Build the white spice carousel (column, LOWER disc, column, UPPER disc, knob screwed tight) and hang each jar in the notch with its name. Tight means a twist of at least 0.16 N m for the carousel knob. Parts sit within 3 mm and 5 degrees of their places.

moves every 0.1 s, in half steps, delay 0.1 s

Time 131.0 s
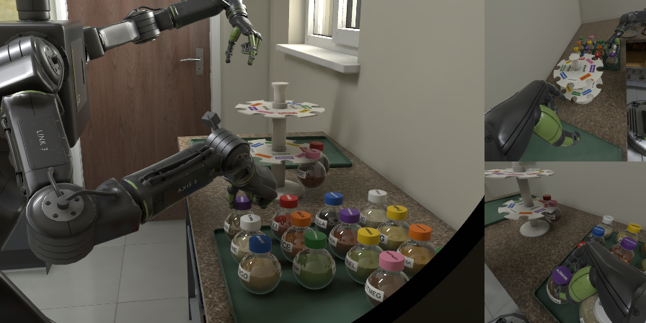C517 R502594496472582549587500549021t515521624i515570625m507544564r490541557l478541552e439572410 L499538633477594474425500566048t515496624i515411626m507457574r490460566l478461559e425515645

R519430525
R535438546
R553464566r499502499
R561488578500502500500
R562498582
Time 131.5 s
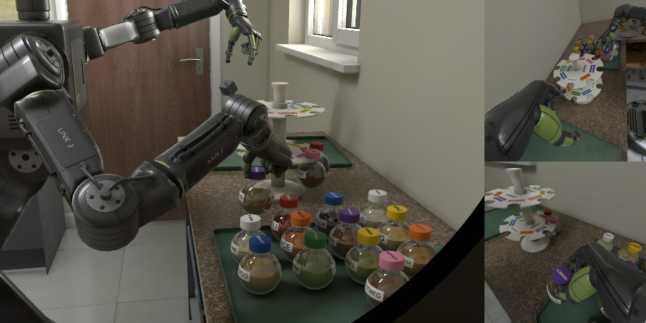C517 R514584510472582550587500549021t515521624i515570625m507545563r490543555l478542551e456573424 L499539633477594474425500566048t515496624i515411626m507457574r490460566l478461559e425515645

R561502580
R561504580
R557506579
R549510578500502498500
R533512569
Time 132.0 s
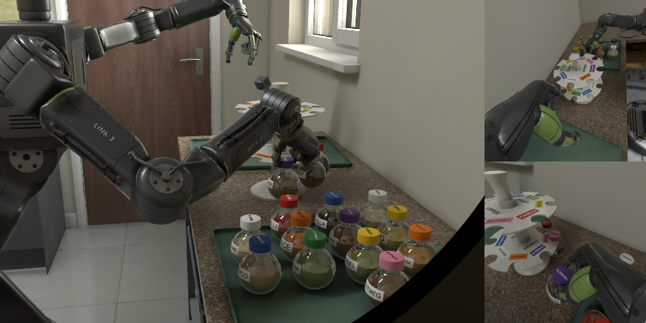C517 R530586533472582550588501548021t515521624i515570625m507545563r490543555l478542551e470572447 L499539633477594474425500566048t515496624i515411626m507457574r490460566l478461559e425515646

R515512550
R503510528
R498504509502502498500
hold
hold
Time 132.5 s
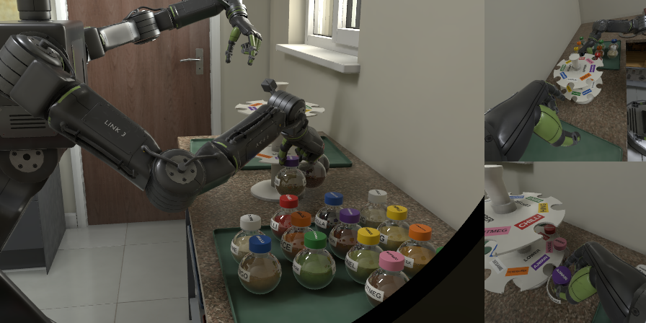C517 R532589541473582550588500547021t515521624i515570625m507545563r490543555l478542551e472572454 L499538633477594474425500566048t515496624i515411626m507457574r490460566l478461559e424515646

hold
hold
R496496511
R494496525
R494496532
R496496531
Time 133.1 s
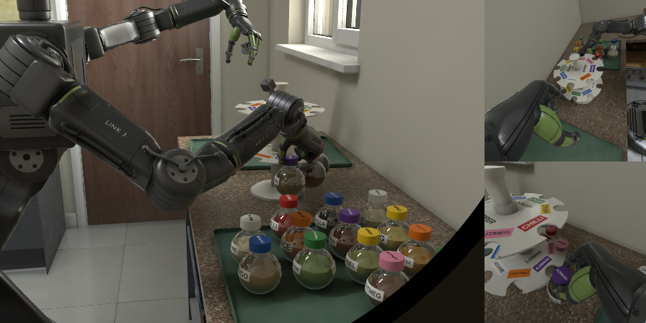C517 R531589545473582550588500547021t515521624i515570625m507545563r490543555l478542551e472572457 L499539633477594474425500566048t515496624i515411626m507457574r490460566l478461559e425515646

R505496528
R516496523
R537496522
R553496521
R556496528
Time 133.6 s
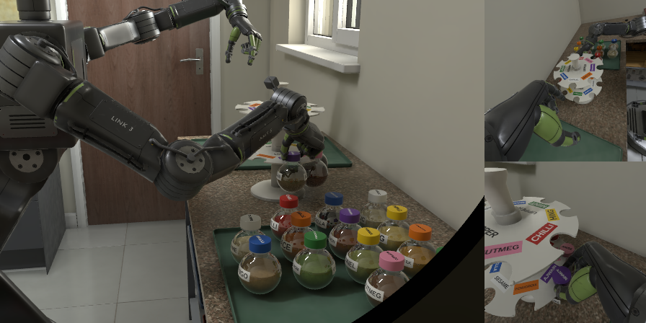C517 R537589552473582551588500547021t515521624i515569625m507545563r490543555l478542551e476568467 L499539633477594474425500566048t515496624i515411626m507457574r490460566l478461559e425515646

R551496533500500498500
R536496532
R522496522
R508498509
R498500498
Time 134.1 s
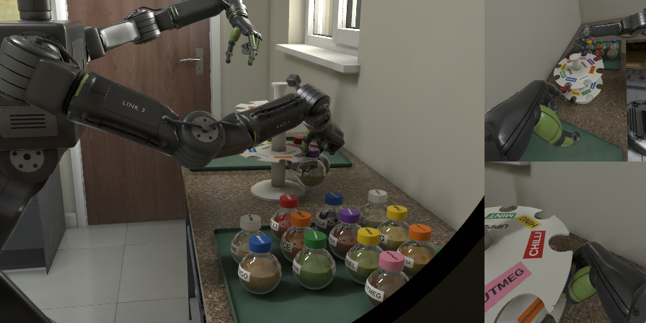C517 R548589561473582551588500548021t515521624i515569625m507545563r490543555l478542551e479559480 L499539634477594474425500566048t515496624i515411626m507457574r490460566l478461559e424515646

R495504495
R497504494
hold
hold
hold
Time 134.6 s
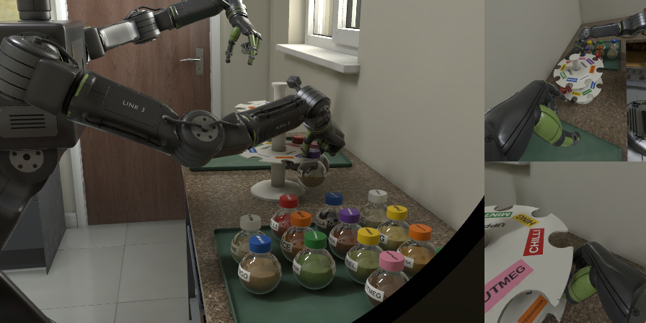C517 R548590560473582551588500547021t515521624i515569625m507545563r490543555l478542551e479560479 L499539633477594474425500566048t515496624i515411626m507457574r490460566l478461559e424515646

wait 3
R497498496
hold
hold
Rt500510498i501490498
Rt499500500i500499500
R497496496t500498500i500502500
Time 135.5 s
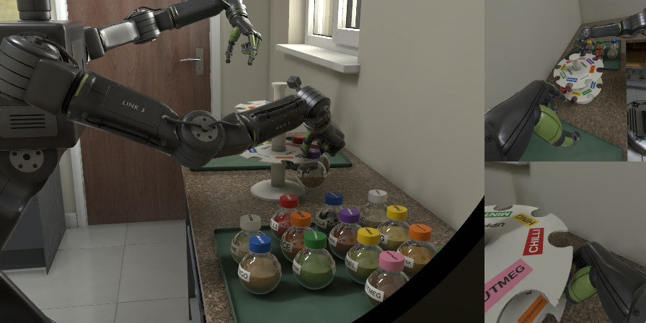C517 R548590560473582551588500547023t515520624i515570626m507545563r490543555l478542551e479560479 L499539633477594474425500566048t515496624i515411626m507457574r490460566l478461559e424515646

Rt500496500i500504500
Rt500490500i500511500m500499503r500499502l500499501
Rt500479500i500523500m500499507r501496503l501497503
Rt500481500i500522500m500498507r500499505l501498505
Rm500500506r500499504
